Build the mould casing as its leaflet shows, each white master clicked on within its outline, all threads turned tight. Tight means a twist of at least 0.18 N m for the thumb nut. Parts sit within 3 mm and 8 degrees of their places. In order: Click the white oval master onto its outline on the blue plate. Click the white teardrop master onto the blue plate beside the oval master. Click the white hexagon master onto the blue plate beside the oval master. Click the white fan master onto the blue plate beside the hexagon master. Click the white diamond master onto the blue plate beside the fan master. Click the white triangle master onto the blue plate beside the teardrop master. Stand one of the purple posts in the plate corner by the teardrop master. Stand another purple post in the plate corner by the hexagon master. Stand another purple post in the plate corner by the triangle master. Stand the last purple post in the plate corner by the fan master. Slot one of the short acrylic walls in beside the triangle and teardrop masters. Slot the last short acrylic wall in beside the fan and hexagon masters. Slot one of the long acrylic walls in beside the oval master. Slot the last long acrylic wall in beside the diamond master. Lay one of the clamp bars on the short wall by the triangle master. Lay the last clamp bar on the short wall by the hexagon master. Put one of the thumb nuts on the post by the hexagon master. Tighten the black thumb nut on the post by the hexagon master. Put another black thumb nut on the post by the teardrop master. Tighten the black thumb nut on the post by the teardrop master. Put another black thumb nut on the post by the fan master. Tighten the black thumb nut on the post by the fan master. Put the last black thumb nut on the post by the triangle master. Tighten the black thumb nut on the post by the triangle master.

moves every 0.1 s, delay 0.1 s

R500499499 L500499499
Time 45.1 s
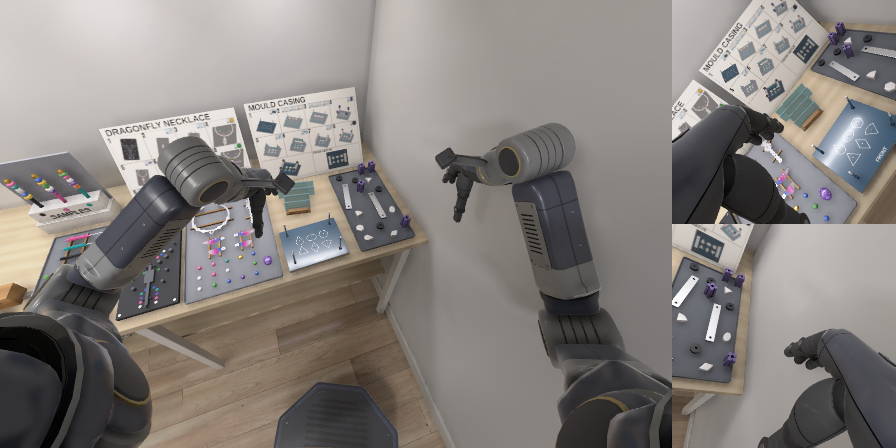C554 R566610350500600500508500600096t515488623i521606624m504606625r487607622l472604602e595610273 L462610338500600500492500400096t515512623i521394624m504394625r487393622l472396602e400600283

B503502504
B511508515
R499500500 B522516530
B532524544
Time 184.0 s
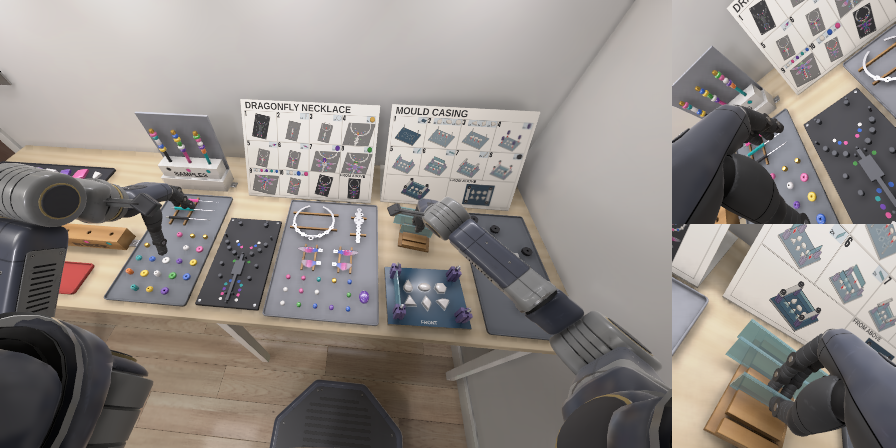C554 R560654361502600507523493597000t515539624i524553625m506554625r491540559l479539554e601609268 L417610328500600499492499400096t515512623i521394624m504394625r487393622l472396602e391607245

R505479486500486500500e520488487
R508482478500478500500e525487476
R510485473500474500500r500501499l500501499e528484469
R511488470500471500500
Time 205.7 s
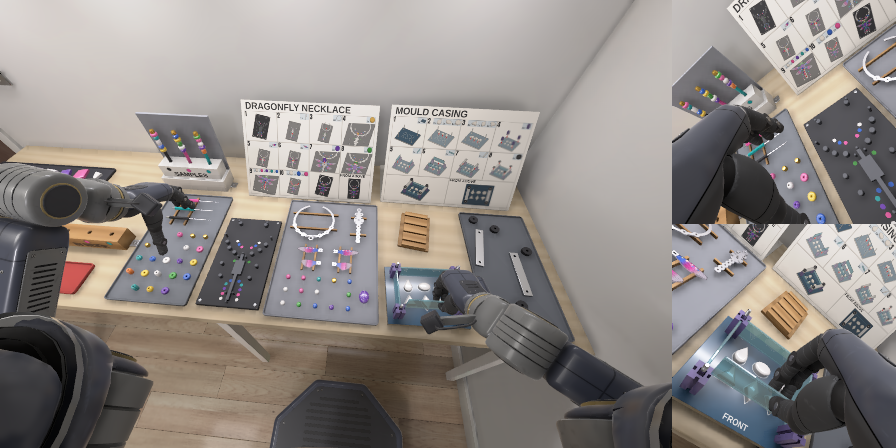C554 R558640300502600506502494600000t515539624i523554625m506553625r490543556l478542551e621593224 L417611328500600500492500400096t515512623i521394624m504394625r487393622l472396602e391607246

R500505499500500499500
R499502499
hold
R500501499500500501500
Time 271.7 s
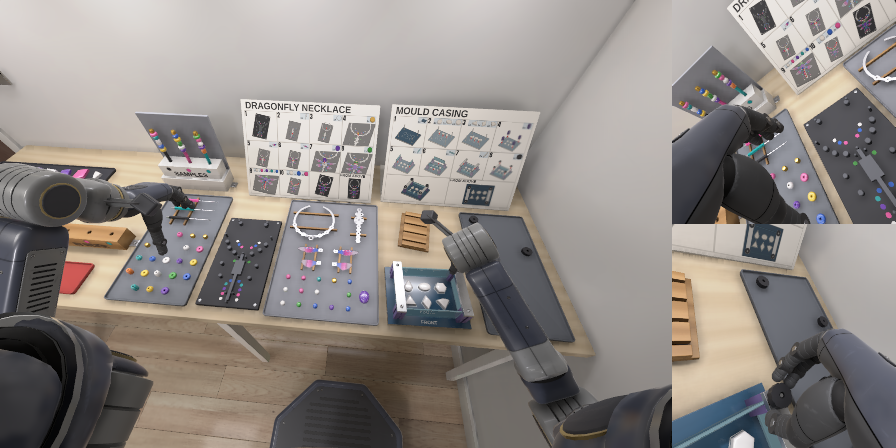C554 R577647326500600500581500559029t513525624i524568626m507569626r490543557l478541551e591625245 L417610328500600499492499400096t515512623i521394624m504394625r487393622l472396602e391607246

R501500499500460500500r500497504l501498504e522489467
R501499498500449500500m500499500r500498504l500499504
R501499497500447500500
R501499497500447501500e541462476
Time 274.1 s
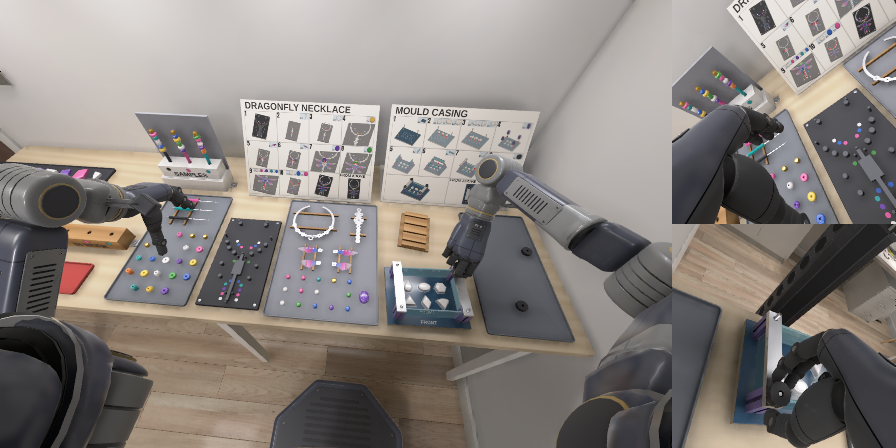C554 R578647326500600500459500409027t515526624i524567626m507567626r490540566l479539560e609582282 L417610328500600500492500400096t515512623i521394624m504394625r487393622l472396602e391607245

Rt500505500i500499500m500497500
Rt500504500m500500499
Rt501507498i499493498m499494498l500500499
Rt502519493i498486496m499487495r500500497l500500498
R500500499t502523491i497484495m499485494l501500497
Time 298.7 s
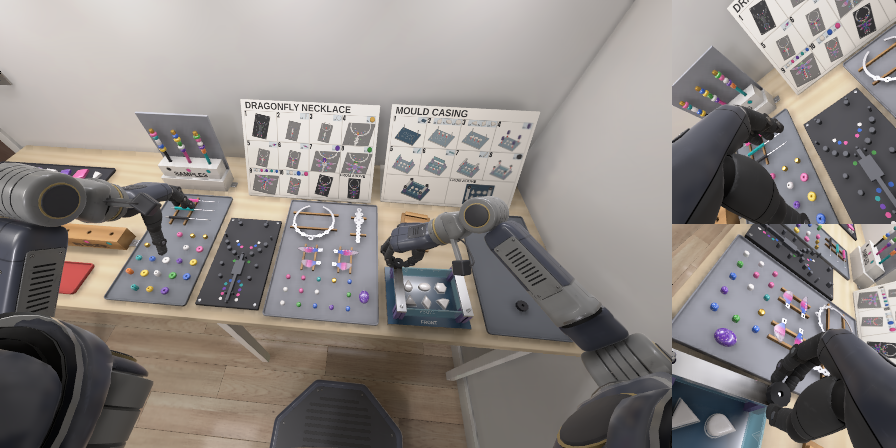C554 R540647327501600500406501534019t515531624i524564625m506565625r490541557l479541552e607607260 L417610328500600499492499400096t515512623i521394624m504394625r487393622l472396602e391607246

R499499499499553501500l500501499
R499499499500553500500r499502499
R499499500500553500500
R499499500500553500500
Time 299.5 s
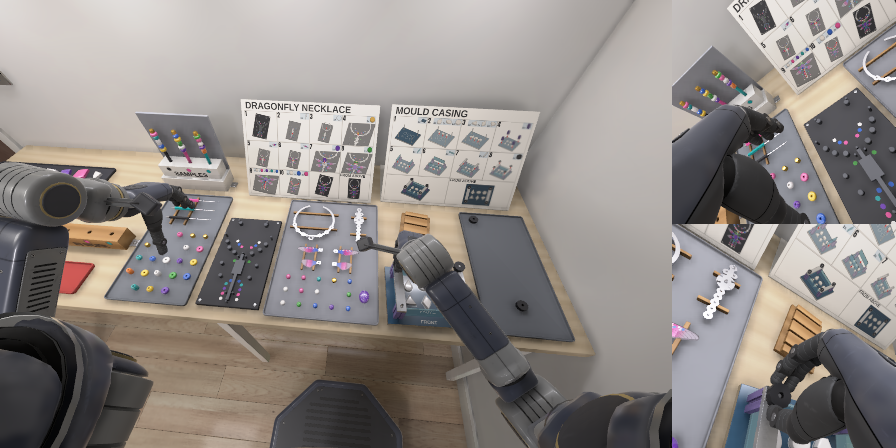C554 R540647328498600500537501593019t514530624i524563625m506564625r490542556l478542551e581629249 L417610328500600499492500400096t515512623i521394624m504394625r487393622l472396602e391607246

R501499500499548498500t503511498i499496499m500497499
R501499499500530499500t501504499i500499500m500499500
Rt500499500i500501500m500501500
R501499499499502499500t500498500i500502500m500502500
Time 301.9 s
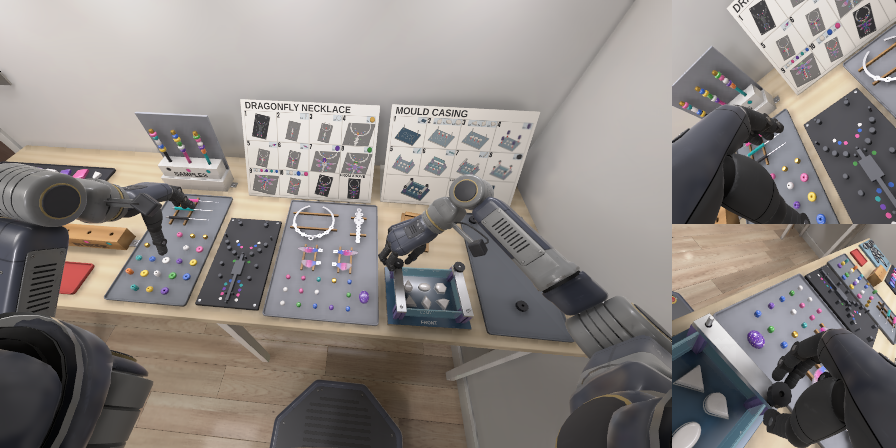C554 R540647327500600500406500466029t515525625i524569625m506569625r490540566l478539559e604603272 L417610328500600499492499400096t515512623i521394624m504394625r487393622l472396602e391607245

R499499500500447500500
R500499499501450500500
R500499499500467500500e481485523
R501499499500488500500
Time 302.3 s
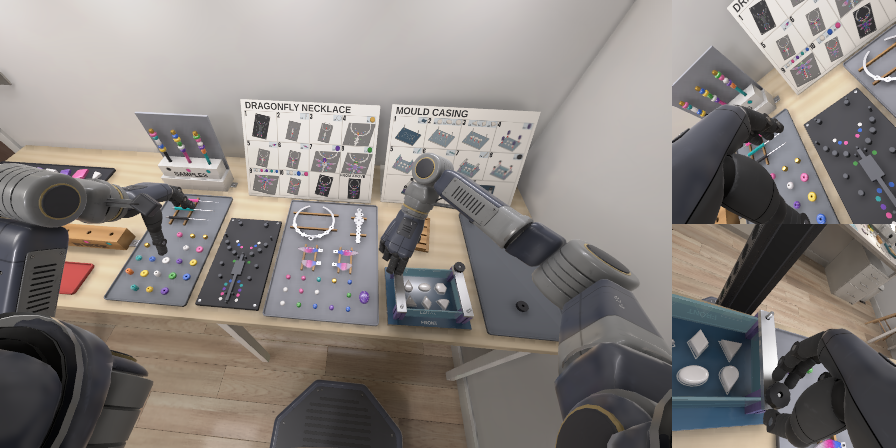C554 R540646327500600500455500411029t515525625i524569625m506569625r490540566l478539559e594593291 L417611328500600499492499400096t515512623i521394624m504394625r487393622l472396602e391607245

hold
Rt500504500i500496500m500497500
Rt500506500i500495500m500496500
Ri499495500m500496500
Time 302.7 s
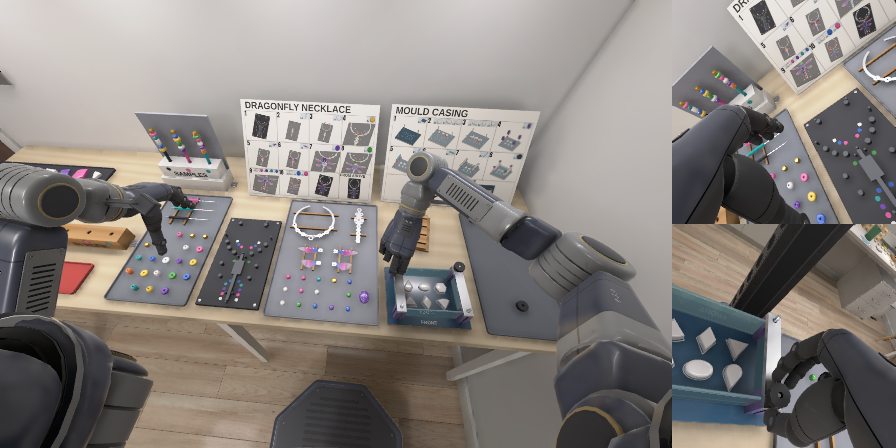C554 R540646328500600500459500409026t515527625i524567626m506567625r490540566l478539559e592591293 L417610328500600500492500400096t515512623i521394624m504394625r487393622l472396602e391607245

R500500499t500504500i499495500m500496500
Rt500503499i499498499m500499499
Rt500508498i499496499m500497499r500501498l501501499
Rt501513496i499494498m500496498r500500497l501500497
Rt501513496m500495498
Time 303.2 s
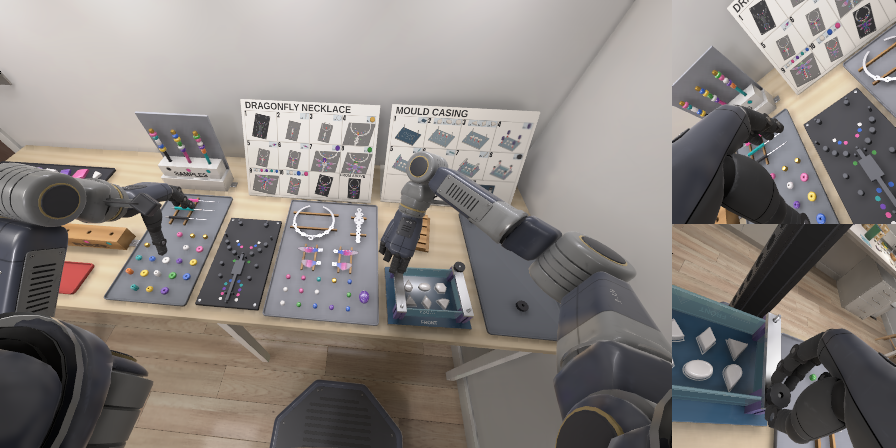C554 R540646328500600500459500409020t515530625i524564626m506565625r490540565l479539559e592591293 L417610328500600499492500400096t515512623i521394624m504394625r487393622l472396602e391607245

R500500499500502500500t501513496i499493498m500494498r500500497l501500497
R500500499500520500500r500500497
R500500498500541500500l501500498e523516472
R501499498500551500500r500500497l500500498
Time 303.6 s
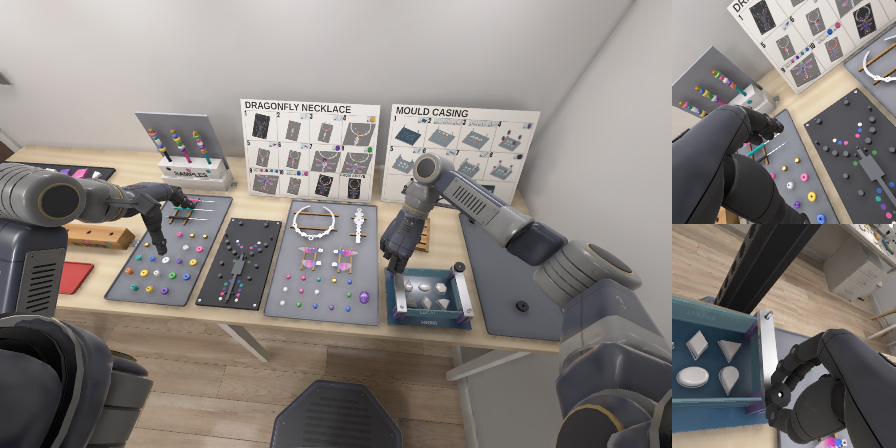C554 R540646327500600500441500420019t515530624i524564625m506565625r490540561l479539555e594593291 L417610328500600499492499400096t515512623i521394624m504394625r487393622l472396602e391607245

R501499499500553500500
R500500499500554500500r500501497l500500498e520524453
R500500499500554500500
R500499499500553500500
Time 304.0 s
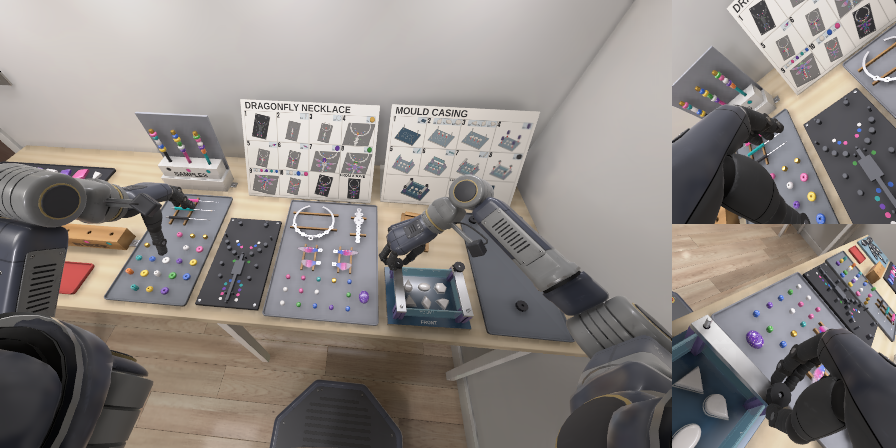C554 R540647327500600500401500488019t515530624i524564625m506565625r490540558l479539553e604603272 L417610328500600499492500400096t515512623i521394624m504394625r487393622l472396602e391607246

R500500499500553500500r500501498l500501499e501522456
R500500499500553500500
R500500499500553500500
R500500500500553500500r499501499l500501499
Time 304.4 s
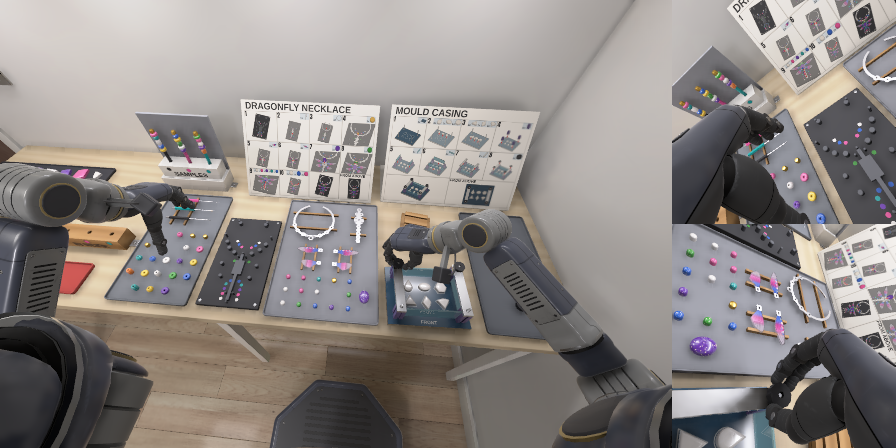C554 R540647327500600500423500563019t515530624i524564625m506565625r490541557l479540552e605613253 L417610328500600499492499400096t515512623i521394624m504394625r487393622l472396602e391607246

R500499500500553500500
R500499500500554500500
R500500500500554499500
R501500500499553499500e462514520
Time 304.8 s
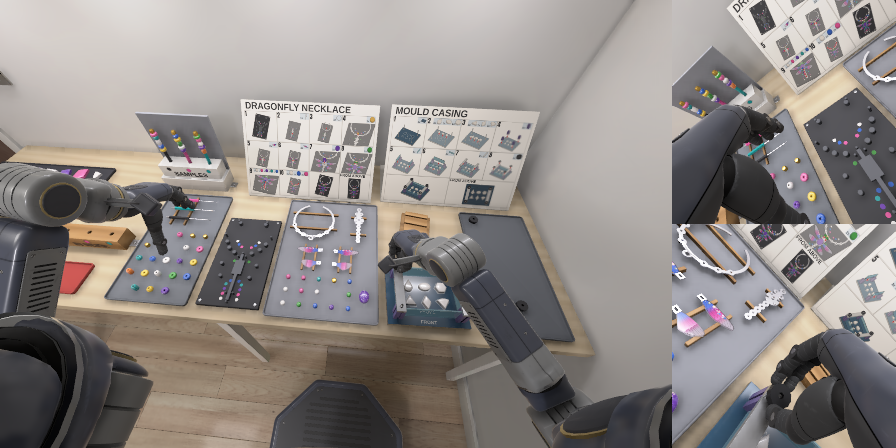C554 R539647328499600500493500600019t515530624i524563625m506565625r490542556l478541551e590626245 L417610328500600499492499400096t515512623i521394624m504394625r487393622l472396602e391607246

R501500500499552499500
R502500499499551499500e479496543
R502500499499550499500t502512497i500495499r500501500l500501500
R501499499499536499500t501505499i500498499m500498499
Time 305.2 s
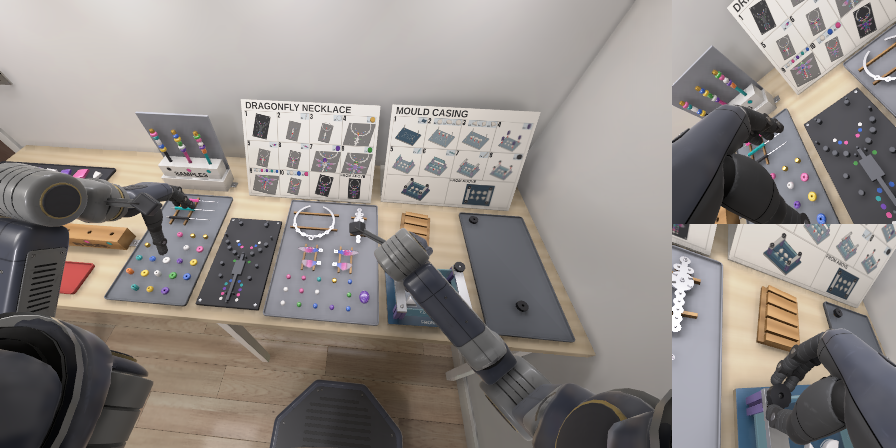C554 R540647328499600500565501576019t515530624i524563625m506565625r490542556l478541551e577629256 L417611328500600499492499400096t515512623i521394624m504394625r487393622l472396602e391607246

R501499499500515499500t499500500i500501500m500501500r500499500l500499500
Rt500498500i499502500m500502500r500499500l500499500
Rt500497500i499503500m500503500
R501500499499500500500i500503500m500503500
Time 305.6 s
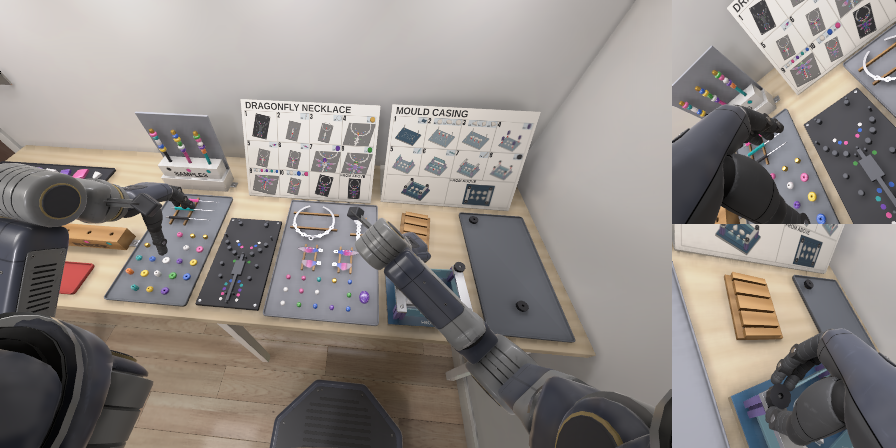C554 R540646328500600501581500559023t514527624i524565625m507566625r490541556l478541551e572627264 L417610328500600499492500400096t515512623i521394624m504394625r487393622l472396602e391607246

Ri500502500m500501500
R500500499500499500500t501499500i500502500r500500503l501499502
R501500498500484500500r500499504l501499505
R501500498500462500500m500501500r500499507l501499505e517507468
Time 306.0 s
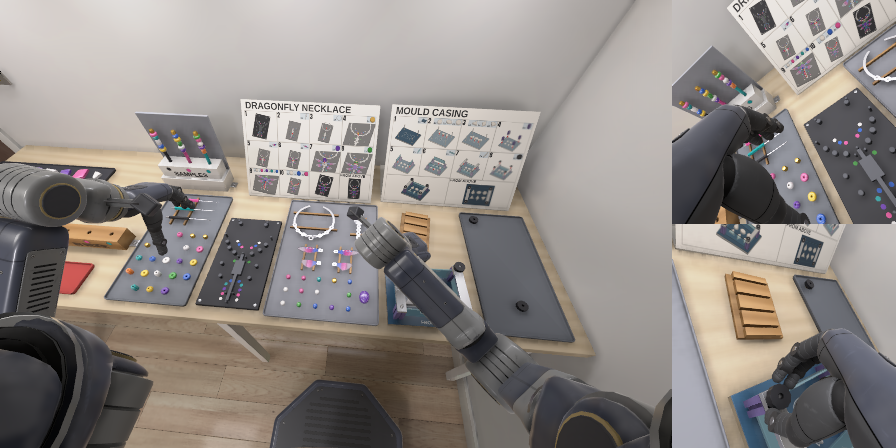C554 R540647328500600500578500562027t514526624i523567625m507568625r490541558l478540552e572627264 L417611328500600499492499400096t515512623i521394624m504394625r487393622l472396602e391607245

R501499498500451500500i500501500m500501500
R501499498501449500500r500500504e518504458
R500499499501448501500l500500502
R500499500501447501500r500500502e534488482
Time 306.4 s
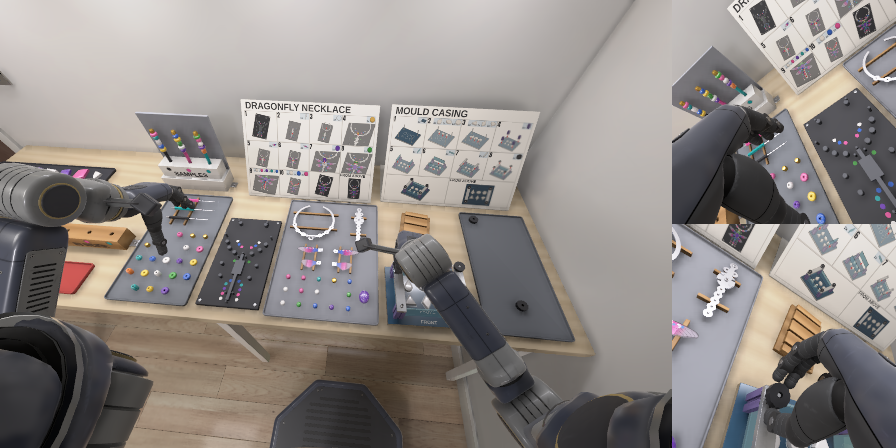C554 R540647328500600499518501598028t515526624i523568625m507569625r490540564l478540556e579630249 L417610328500600500492500400096t515512623i521394624m504394625r487393622l472396602e391607246

R501499500501446501500r500500502
R502500498500446500500l501500502
R502500498500447500500
R502499499500447501500
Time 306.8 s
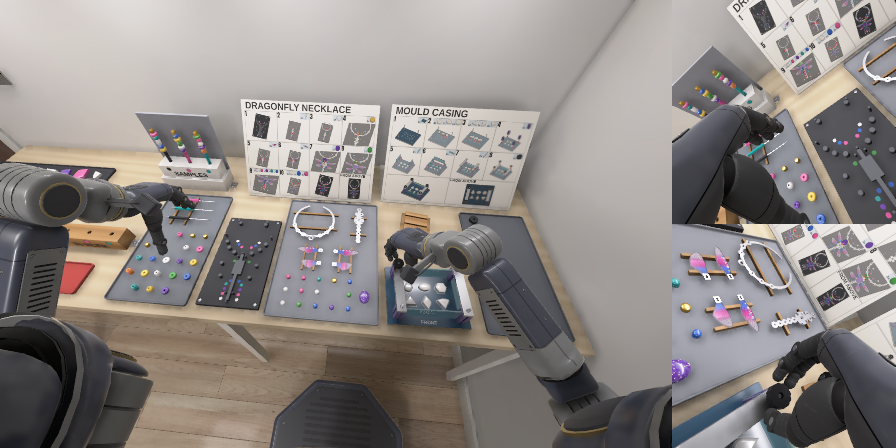C554 R540647327501600500440501580028t515526624i523568625m507569625r490540566l478539559e597621246 L417610328500600499492499400096t515512623i521394624m504394625r487393622l472396602e391607246

R501498500500447502500
R500498501500447501500
R500499500500446501500
R500499500500446501500
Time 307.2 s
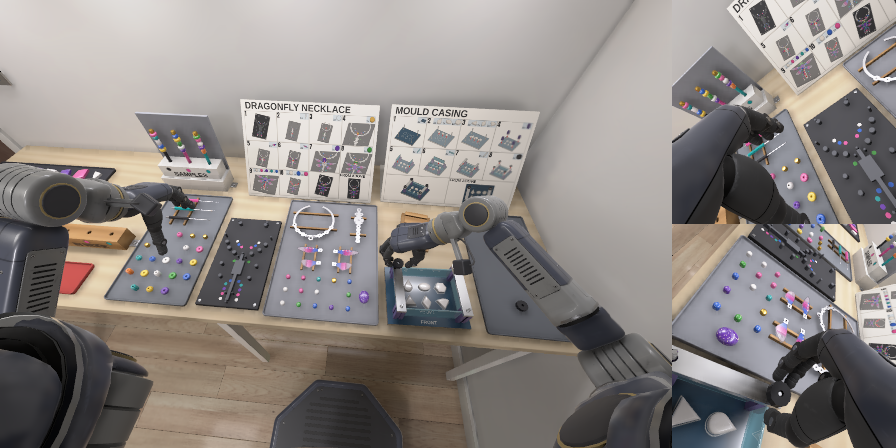C554 R540647327501600500401501512028t515526624i523568625m507569625r490540566l479539559e606608261 L417610328500600500492500400096t515512623i521394624m504394625r487393622l472396602e391607246

R499499500500447501500
R499499500500447500500e480474549
R500499499501447500500
R500499499501447500500
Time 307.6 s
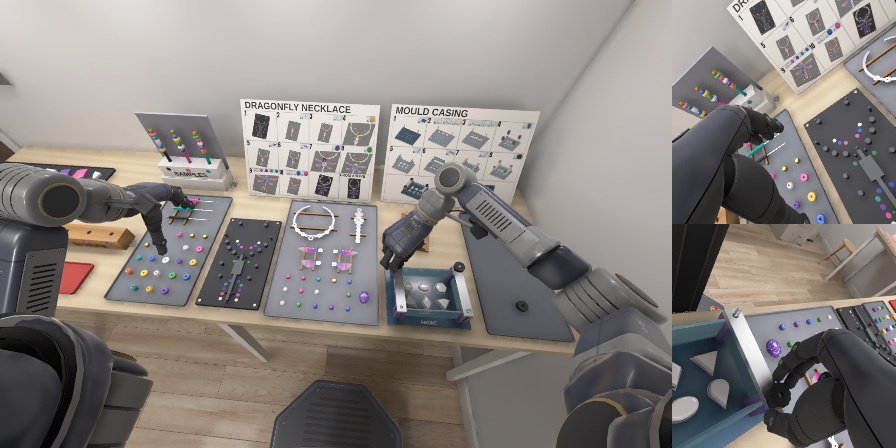C554 R540646328500600500423500436028t515526624i523568625m507569625r490540566l479539559e600598281 L417610328500600499492499400096t515512623i521394624m504394625r487393622l472396602e391607245

R500499499500461500500e477482528
R500499500500483500500
R501500499500496500500
Rt500501500
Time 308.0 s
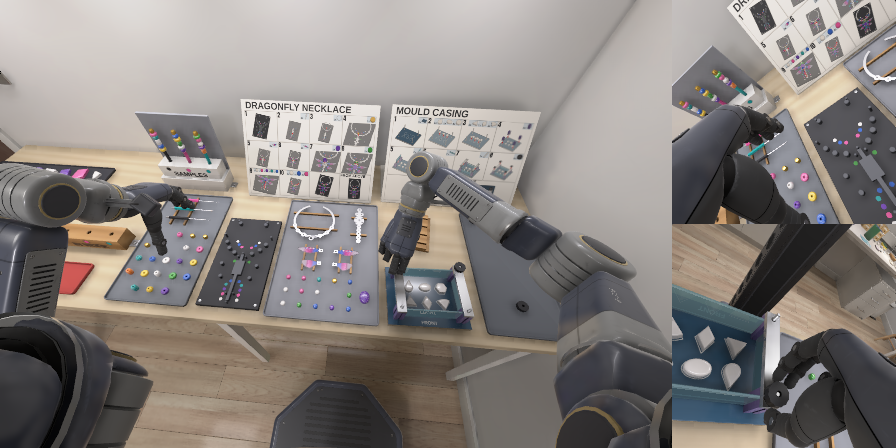C554 R540646328499600500459500409028t515526624i523568625m507569625r490540566l479539559e592591293 L417611328500600499492499400096t515512623i521394624m504394625r487393622l472396602e391607245

Rt500505500i500496500m500496500
hold
Rt500505500i500495500m500496500
Rt500499500i500496500m500495500
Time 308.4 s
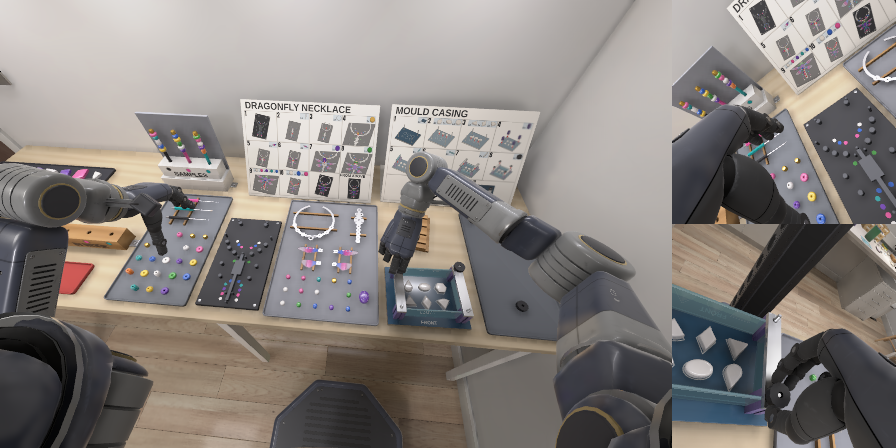C554 R540646328500600500459500409022t515529625i524565625m507566625r490540566l479539559e592591293 L417610328500600499492499400096t515512623i521394624m504394625r487393622l472396602e391607245

Rt500504499i500499500m500499500
Rt501509498i499497499m500497499r500500497l500500498
Rt501515496i499495498m499496498
Rt501513496r500500497l501500497
R501499499500514500500t501513496i499493498m500494497r500500497
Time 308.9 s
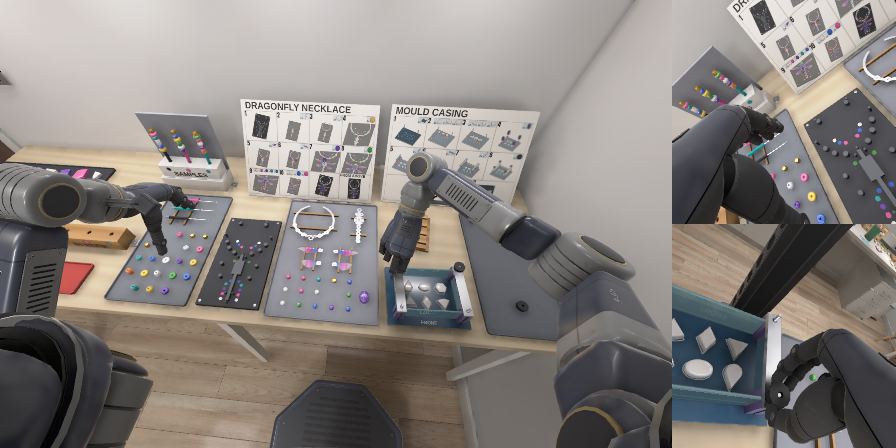C554 R540646328500600500459500409020t515530624i523564625m506565625r490540564l479539558e592591293 L417610328500600499492499400096t515512623i521394624m504394625r487393622l472396602e391607245

R500499498500536500500l501501498
R501499498500549500500t501512497m500494498r500500497l500500498e527520464
R501499498500553500500r500500497l500500498
R501499499500553500500e522523454
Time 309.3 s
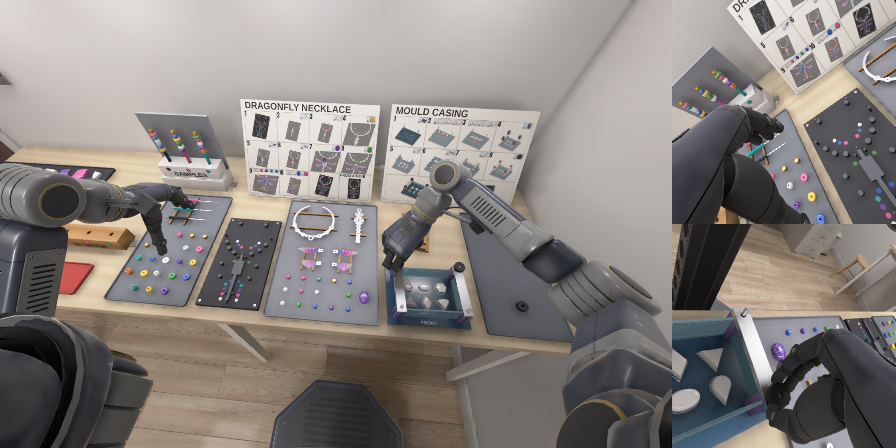C554 R540647327500600500423500436019t515531624i523564625m507564625r490540561l479540555e599596284 L417610328500600499492499400096t515512623i521394624m504394625r487393622l472396602e391607245

R500499499500553500500r500501497l500501498
R500499499500554500500
R500499499500554500500e504522454
R500500499500553500500r500501498l500501498
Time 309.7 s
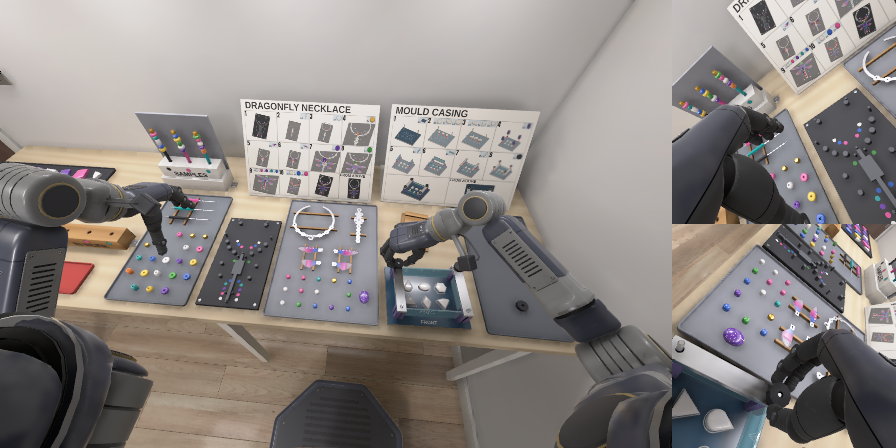C554 R540647327500600500401501512019t514531624i523564625m506565625r490541558l478541553e606607263 L417610328500600499492500400096t515512623i521394624m504394625r487393622l472396602e391607246

R500500499500553500500
R499499499500553500500
R499499500500553500500r499502499
R500499500500553500500
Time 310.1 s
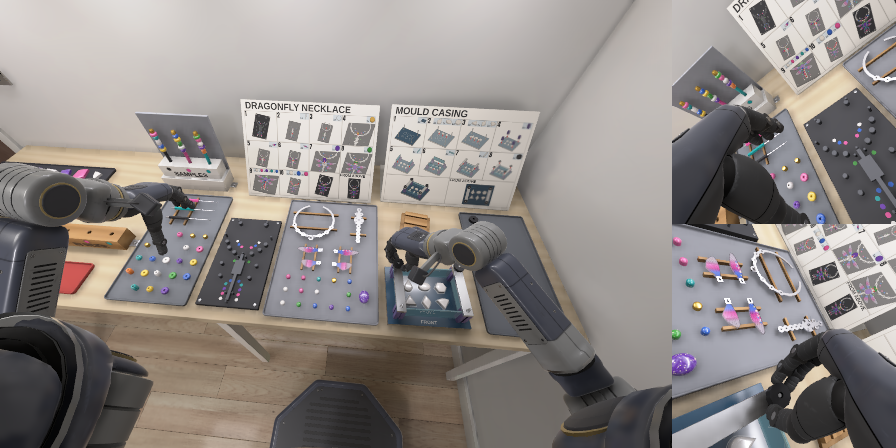C554 R540647327500600500449500586019t514530624i523564625m506564625r490542556l478542551e601618248 L417610328500600499492499400096t515512623i521394624m504394625r487393622l472396602e391607246

R500499500500553500500
R500500500500553499500t503514496
R501500500499552499500e469507529
R501500499499552499500
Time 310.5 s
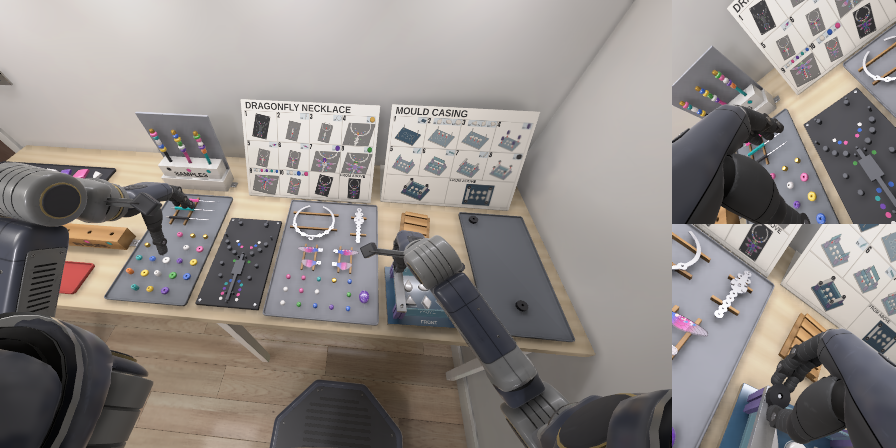C554 R540647328499600500526500597019t514530624i523563625m506564625r489543556l478542551e582629247 L417610328500600499492500400096t515512623i521394624m504394625r487393622l472396602e391607246

R501500500499551499500
R501500499499541499500t502508498i500497499m500497499
R501499499499522499500t500501500i500499500m500499500
Rt500499500i500501500m500501500
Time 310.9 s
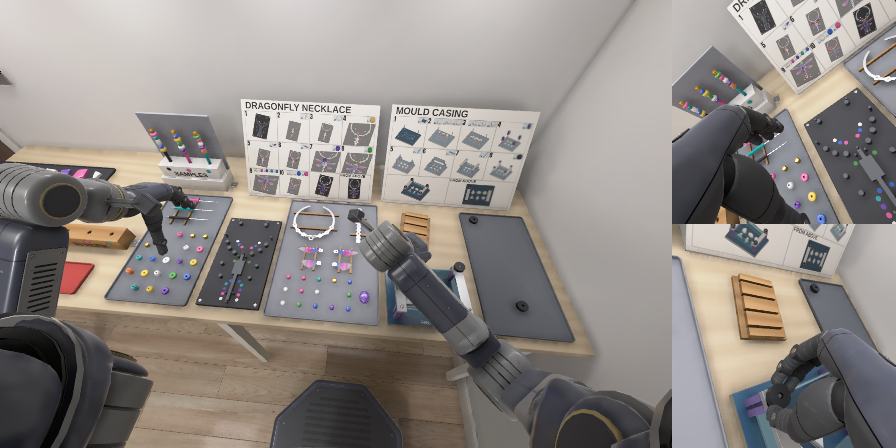C554 R540647327499600501580500561019t514530625i524563625m506564625r489543556l478542551e573628262 L417611328500600499492499400096t515512623i521394624m504394625r487393622l472396602e391607246

Rt500497500i500503500m500503500
Rt501497500i500504500m500504500
R500500499i500504500
Rt501497500i500502500m500501500r500499501l500499501
